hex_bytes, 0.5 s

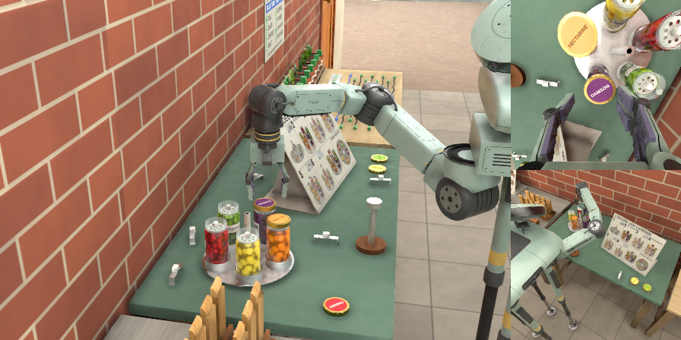R 24 681 1415, 0 100 7, -100 0 2, 70. Base. Camera 848, 0 40 92, 100 1 0

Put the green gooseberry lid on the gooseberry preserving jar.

39F45378F7F682A85D524800800800
